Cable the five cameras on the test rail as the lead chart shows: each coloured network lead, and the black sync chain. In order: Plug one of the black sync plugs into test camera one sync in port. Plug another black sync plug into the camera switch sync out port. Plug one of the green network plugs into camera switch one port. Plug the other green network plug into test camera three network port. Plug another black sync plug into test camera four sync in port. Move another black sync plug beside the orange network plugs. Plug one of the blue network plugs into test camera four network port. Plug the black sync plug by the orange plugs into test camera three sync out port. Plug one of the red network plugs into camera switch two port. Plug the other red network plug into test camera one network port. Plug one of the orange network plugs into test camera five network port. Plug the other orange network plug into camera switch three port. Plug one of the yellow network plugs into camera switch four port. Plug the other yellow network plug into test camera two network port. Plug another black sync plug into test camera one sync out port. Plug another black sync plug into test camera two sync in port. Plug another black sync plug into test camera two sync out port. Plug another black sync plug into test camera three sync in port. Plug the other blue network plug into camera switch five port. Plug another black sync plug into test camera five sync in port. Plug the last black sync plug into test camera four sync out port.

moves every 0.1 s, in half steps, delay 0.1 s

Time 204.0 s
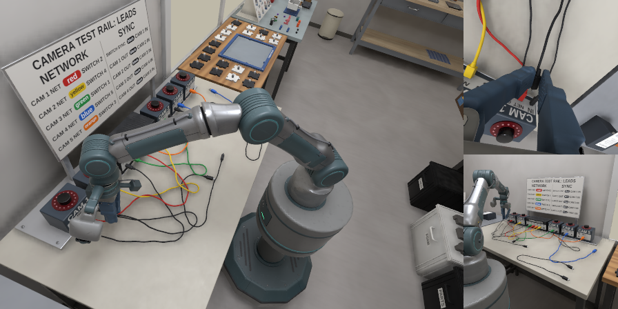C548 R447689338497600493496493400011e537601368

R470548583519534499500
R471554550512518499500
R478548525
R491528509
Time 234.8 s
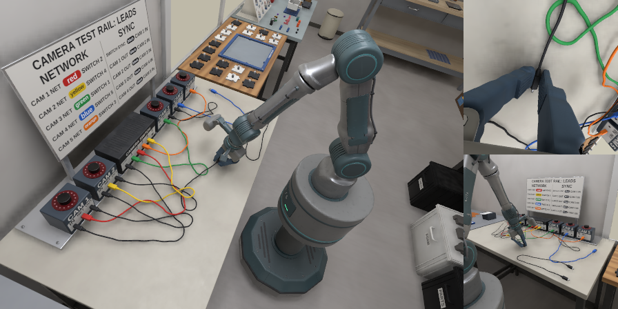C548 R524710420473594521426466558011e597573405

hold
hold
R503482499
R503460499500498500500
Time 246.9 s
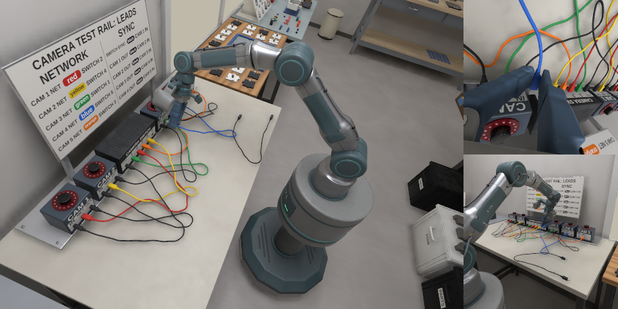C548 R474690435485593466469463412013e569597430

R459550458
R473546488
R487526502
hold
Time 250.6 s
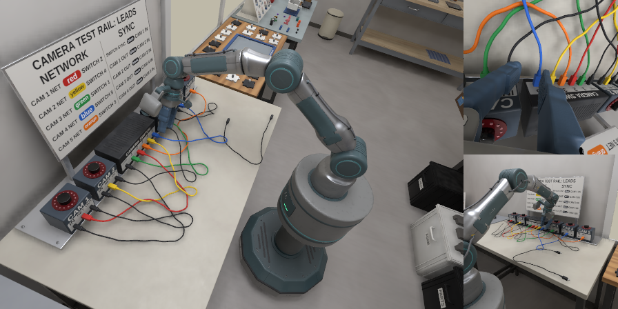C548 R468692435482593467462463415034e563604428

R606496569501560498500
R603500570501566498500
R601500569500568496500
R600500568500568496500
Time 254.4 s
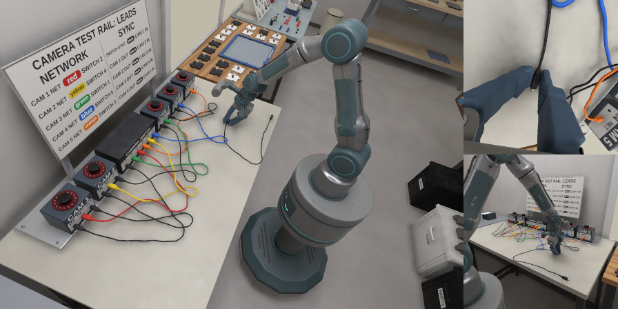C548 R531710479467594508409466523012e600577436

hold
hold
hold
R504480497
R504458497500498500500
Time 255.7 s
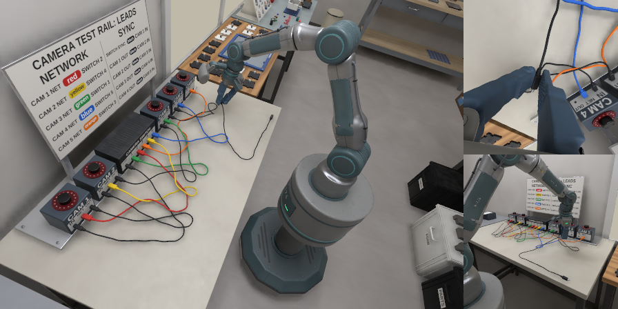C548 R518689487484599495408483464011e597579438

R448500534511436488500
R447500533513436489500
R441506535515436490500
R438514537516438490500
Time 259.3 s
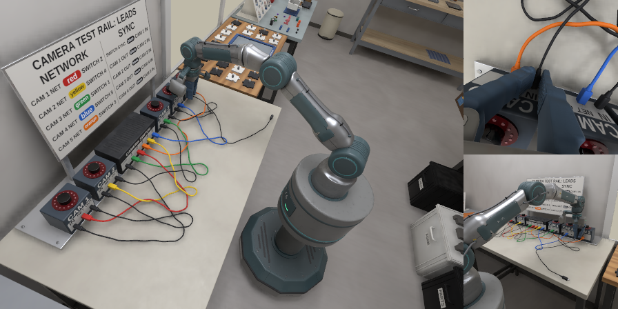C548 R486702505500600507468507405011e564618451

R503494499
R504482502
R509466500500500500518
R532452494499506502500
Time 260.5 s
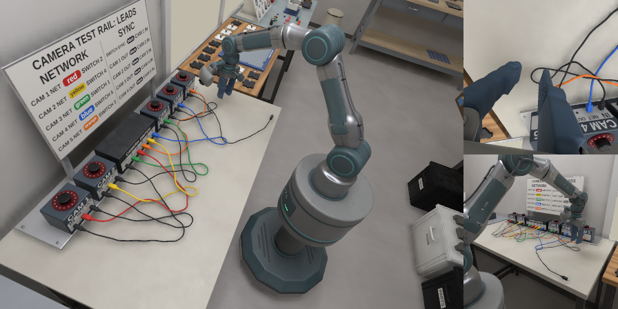C548 R525692501492600497423492436034e594585446

R625498491490568515500
R626498492493566514500
R625498494497564514500
R625500494500560513500
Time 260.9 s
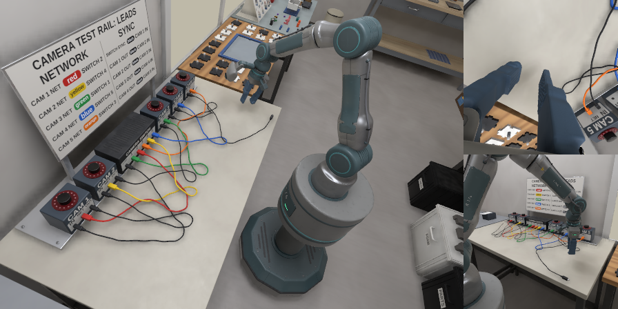C548 R552692499478598497404478484034e613573440

R625500494500556513500
R616508493502546510500
R602516495502534505500
R566530499501520503500
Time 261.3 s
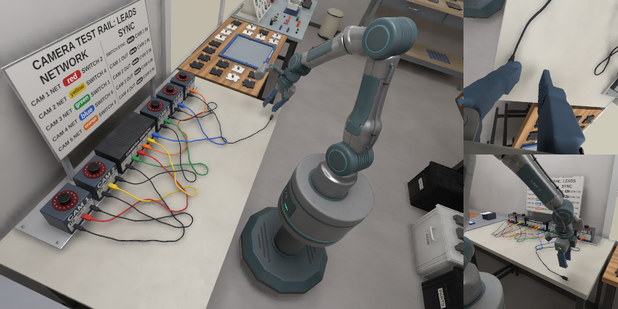C548 R579693498468595508409467524034e629567430

R534538500502510501500
R513528500
hold
hold
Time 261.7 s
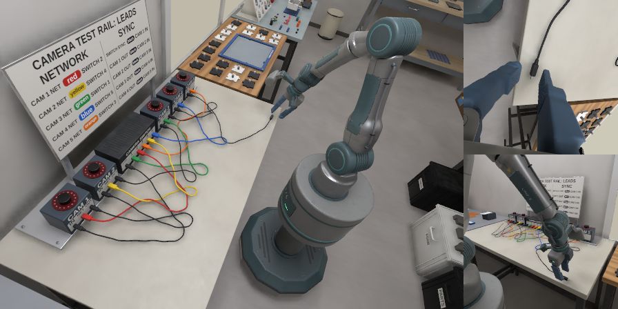C548 R588700498467594512412465534034e631567432

hold
hold
hold
R501498498
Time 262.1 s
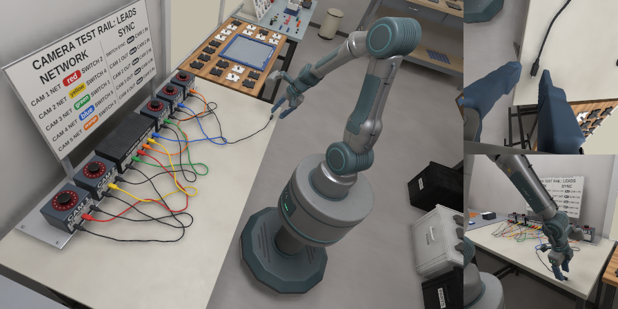C548 R589700498468594512412466533034e631567432

R498498499
hold
hold
hold
R499512497500504500483
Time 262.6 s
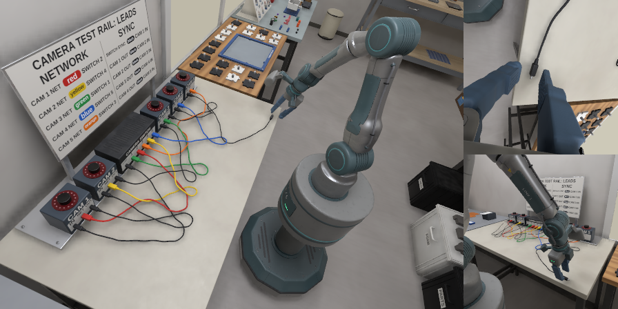C548 R588700498468594512412466533034e631567432

R495526497500506500500
R490530497500506500500
R492526498500504500500
R496520498
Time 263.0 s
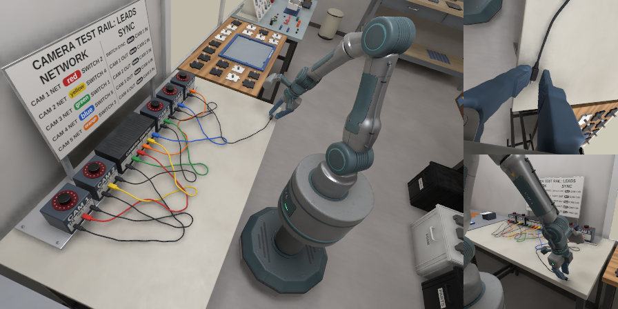C548 R587705498469594513413466536017e628568436

R498514499
R497510501
R498506499
R501506498
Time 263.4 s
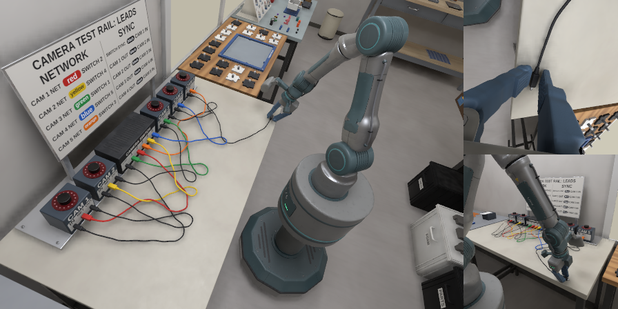C548 R586709498469594513413466537017e626570439

R504506497
hold
hold
hold
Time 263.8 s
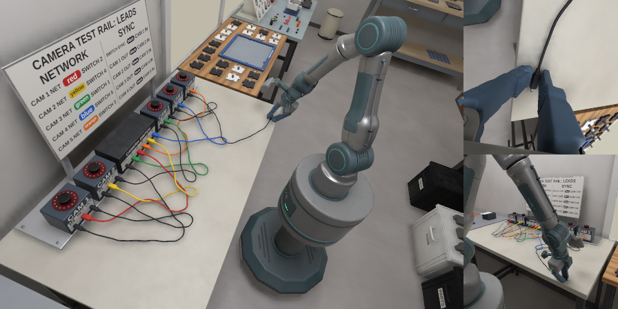C548 R586710498469594513413466537016e626570440

R500502500499502502484
hold
hold
hold
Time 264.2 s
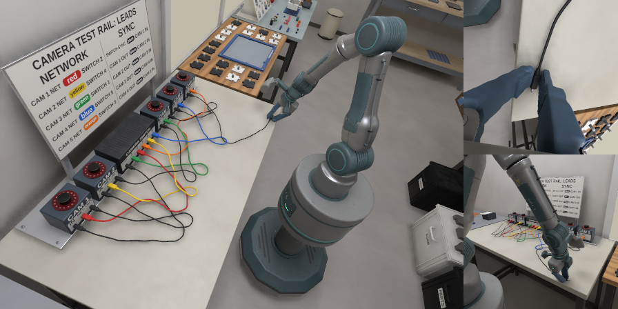C548 R586710498469594513414466538012e626571440

R501500498
hold
hold
hold
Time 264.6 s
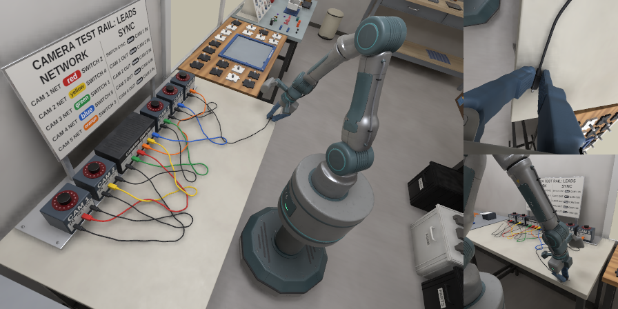C548 R586710498469594513414466538011e626570440

R504482497
R502460496500498500500
R497434496500494500500
R487420495501486498500
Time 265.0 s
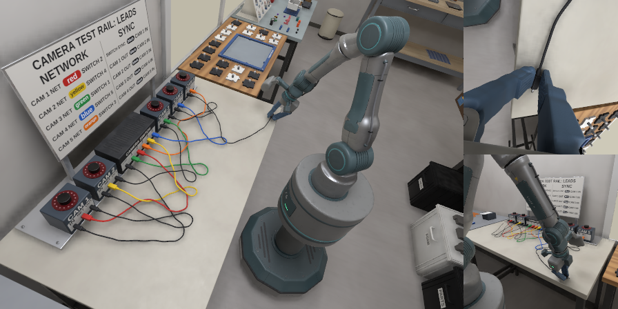C548 R586706498468594513414466537011e628569437

R456422493501474498500
R421434490499462497500
R397460486499452497500
R384484484498446499500
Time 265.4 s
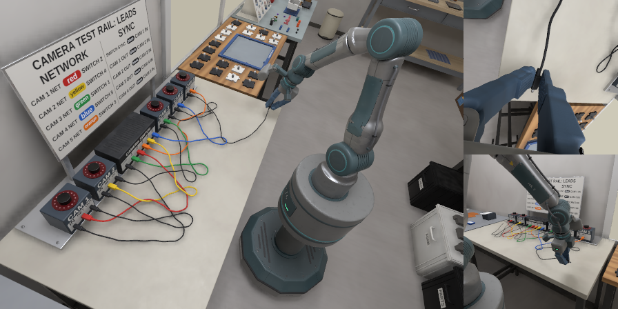C548 R576691496469595508408468520011e629566428

R380496484498440499500
R380498482500436500500
R380498482500434500500
R380498482500434500500
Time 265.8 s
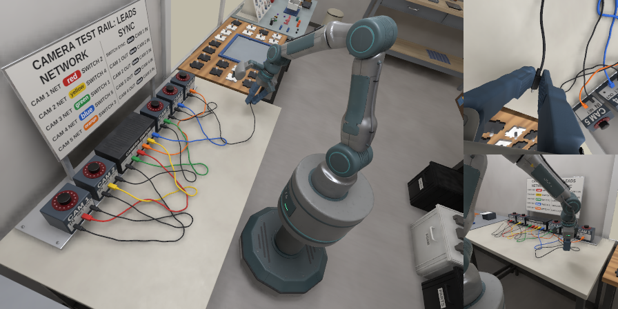C548 R551689494472596494407471479011e616571436

R380500484503434499500
R382500483503436499500
R382498483502438501500
R383500486502442501500
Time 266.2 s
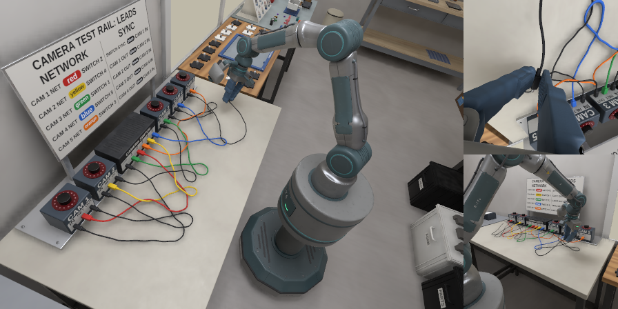C548 R524689491480597483428474436011e598581444

R385506487502448501500
R388514489502454501500
R402528493502466501500
R424544498501476503500
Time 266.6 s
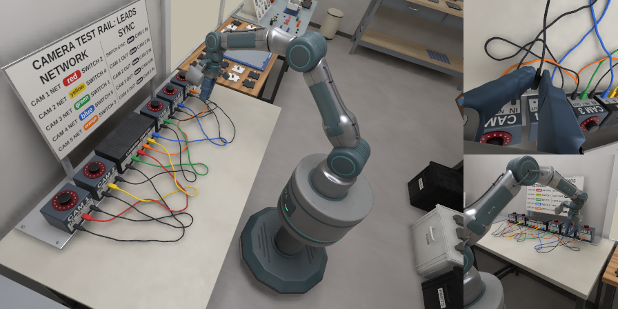C548 R499690488489597478459475412011e579598449

R451548503501488503500
R472542506
R489524503
R498506499
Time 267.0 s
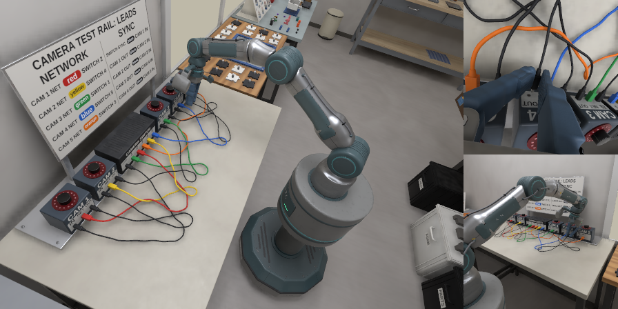C548 R486700489492597477469476408011e568613452

hold
hold
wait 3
R504496497
hold
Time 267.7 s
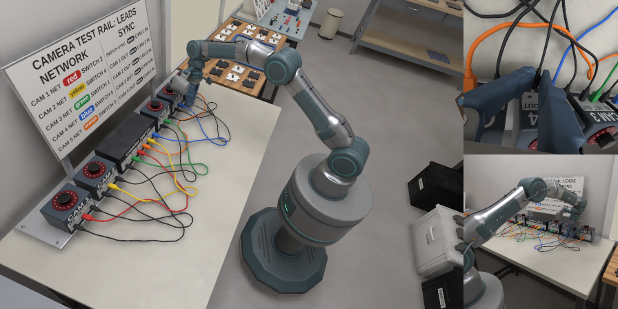C548 R486702489491597478469476408011e568613452

R503496499
hold
hold
R501496498
R497496501
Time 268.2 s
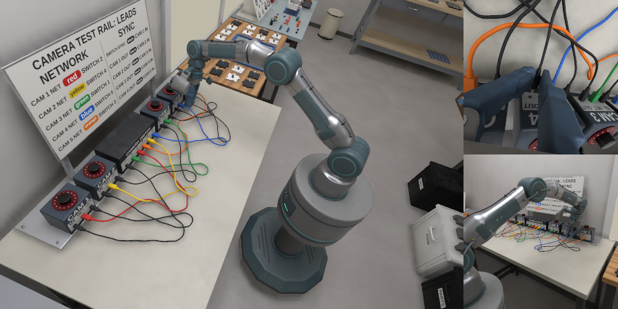C548 R486702489491597478469476408011e568613452

R495498502
R494498503
R494496503
R495496502
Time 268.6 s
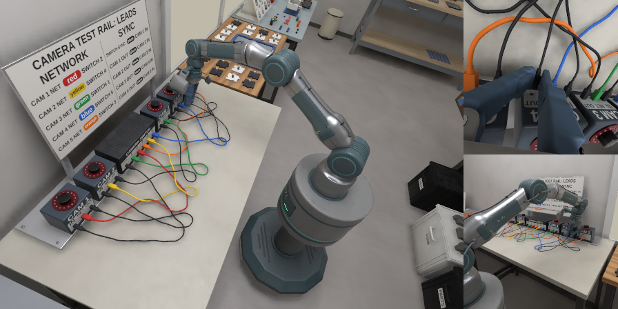C548 R484702490491597477469476408011e567615453

R493496501
R493498501
R490498502
R489498503
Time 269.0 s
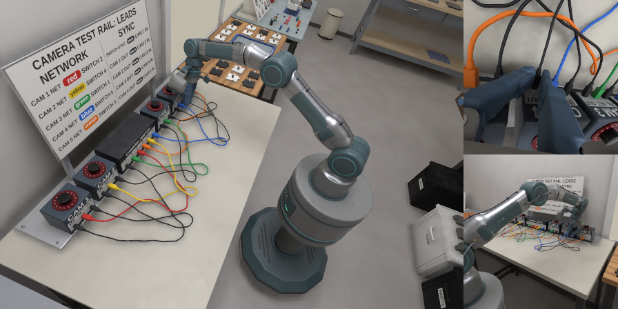C548 R483701491492597477469476408011e566618454

R487498502
R486498504
R486498504
hold
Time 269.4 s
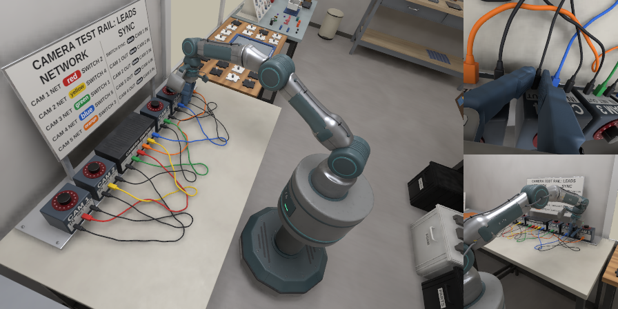C548 R481701491492597477468476408011e564621454

hold
R497498501
R503498499501500503510
R503496499501500503504
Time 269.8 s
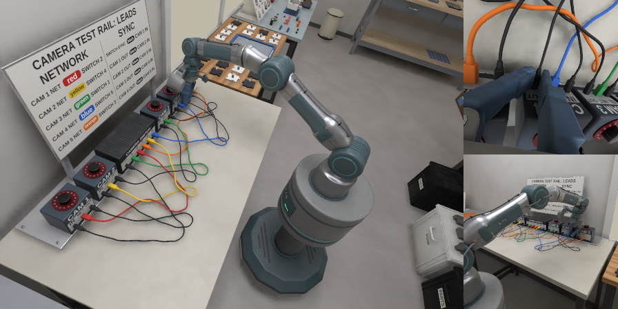C548 R481701491492597477468476408011e564622454

R503494499
R503482499
R504466497502502501515
R505446487504506505500
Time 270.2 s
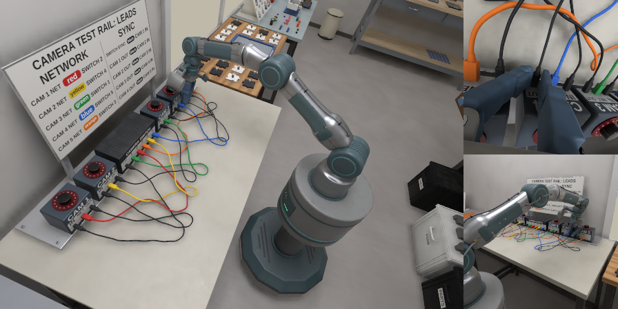C548 R481699491491597477468476408015e565620454

R505434473511510508500
R495426459526522516500
R484428449537534520500
R477436445535534519500
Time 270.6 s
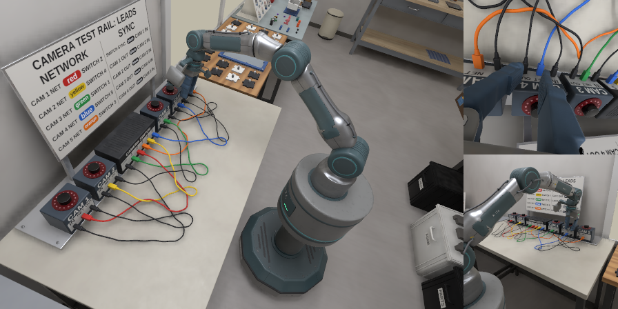C548 R480686485481598492458485410030e571604446

R471448448528528515500
R473462457516516508500
R481470463
R492482480
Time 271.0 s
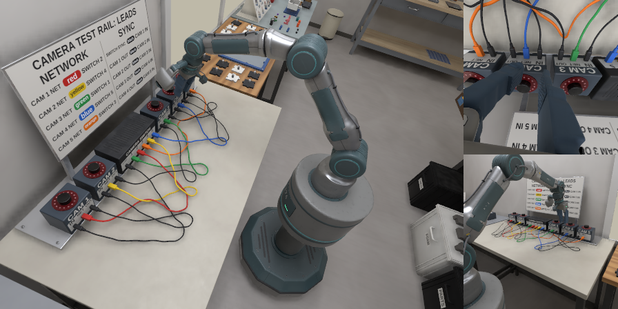C548 R474676475473595513444496417030e577590431

hold
hold
hold
R495496470
R487496439
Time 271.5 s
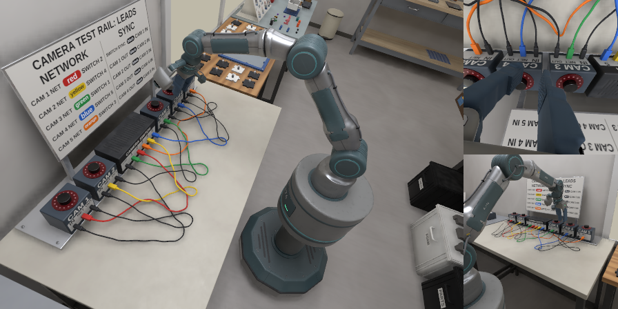C548 R473675473473595513445495417030e577590430

R478496409
R474498394
R472498386
R473498384
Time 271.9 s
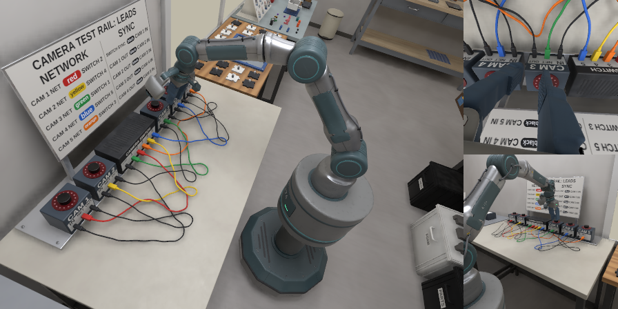C548 R468675456473595513445496417030e575589422

R471498383
R472498381500500500500
R472496381
R471496383
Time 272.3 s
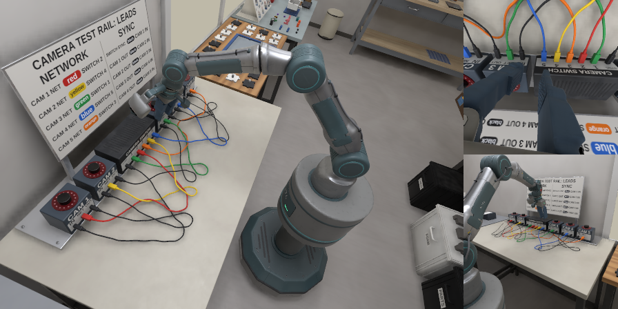C548 R462675431473595514444496417030e571591411

R472498386
R472498386
R476498395
R479498407
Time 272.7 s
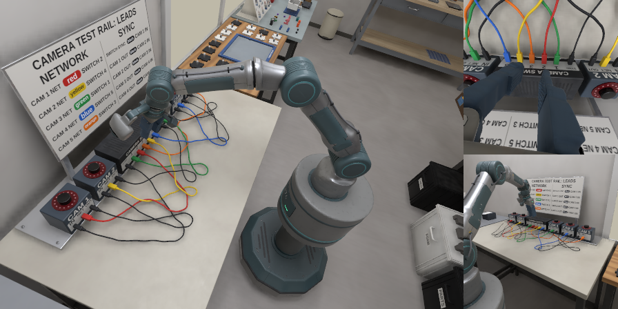C548 R455675405473595514444496417030e566596400

R484496428
R489498449
R495498475
R499498493
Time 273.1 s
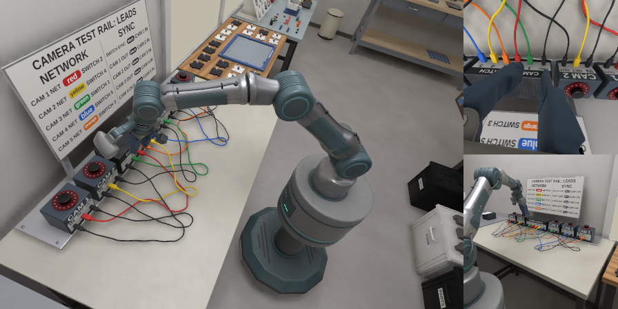C548 R451675389473595514444496417030e562601393

hold
hold
hold
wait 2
R503498504
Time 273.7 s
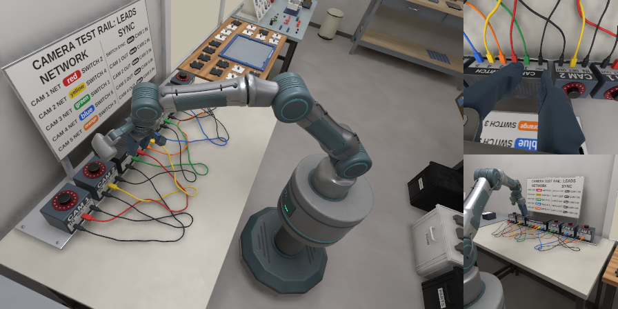C548 R450675388473595513444496417030e562602392

hold
hold
hold
B503503500
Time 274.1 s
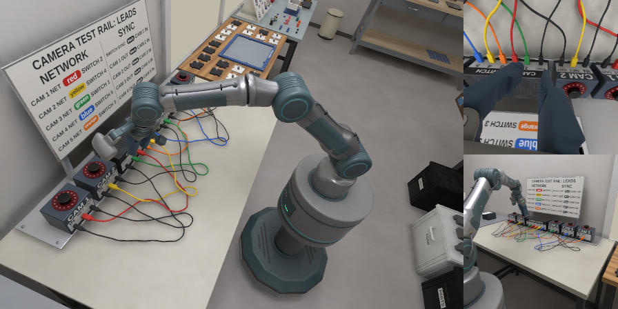C548 R450675388473595513444496417030e562602392

B512511500
B523520500
B529525500
B526523500
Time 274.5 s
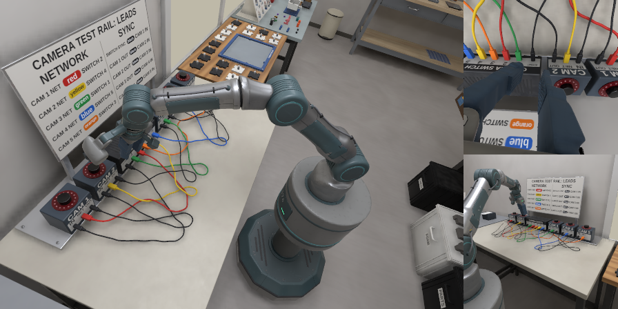C548 R444675382473595513445496417030e557602388

B515514500
R507490504
hold
hold
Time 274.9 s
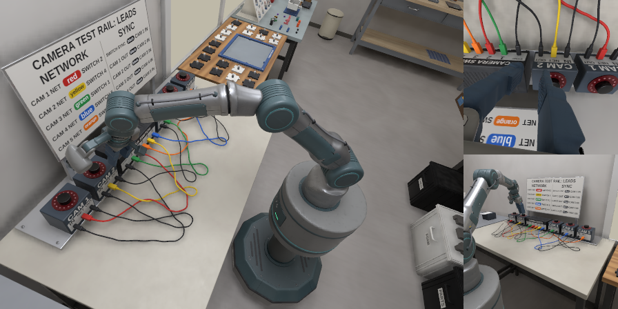C548 R439674377473595514444496417030e550601381

hold
hold
hold
R507496499500500500515
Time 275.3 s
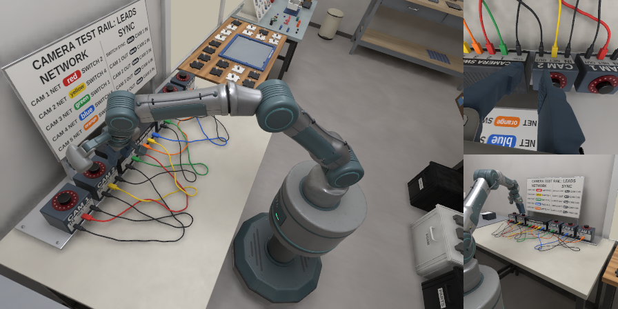C548 R439675377473595513444496417030e550602381

R535490489498498495500
R566482478497492489500
R592474467494486481500
R602474465492484476500
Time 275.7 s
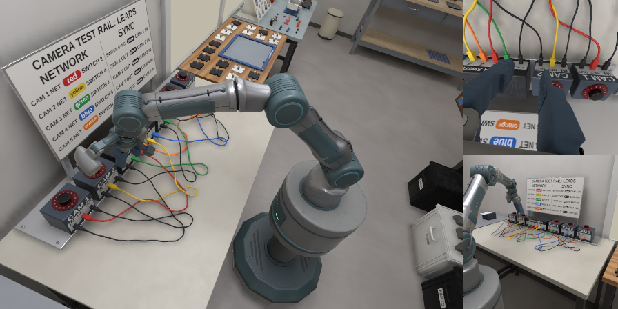C548 R448673373478597511448497415045e555597380

R587478471494488481500
R565484480
R536490487
hold
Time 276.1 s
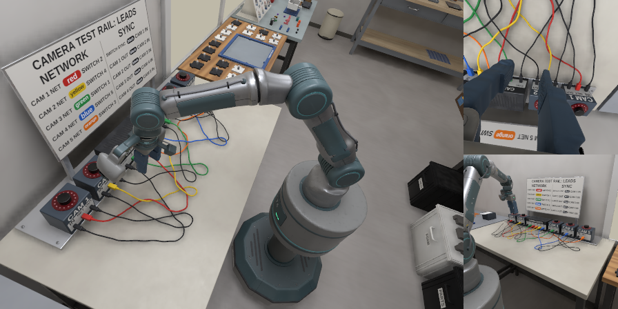C548 R464669367487599507454500411045e564587380

R504498502
hold
hold
hold
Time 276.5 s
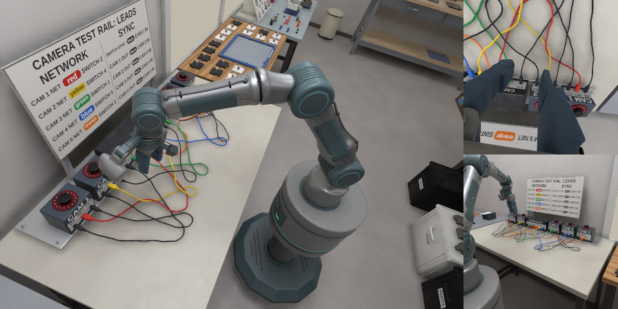C548 R465669367487599506454500411045e565587380

R502498501
hold
hold
hold
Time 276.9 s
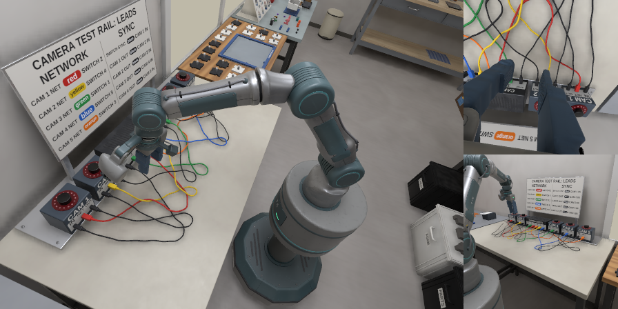C548 R465669367487599506454500411045e565587380

hold
hold
hold
hold
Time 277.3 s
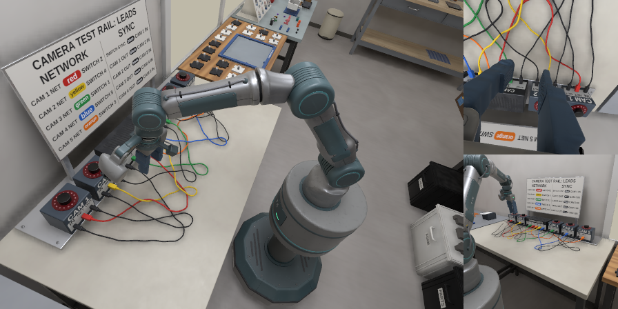C548 R465669367487599506454500411045e565587380

done
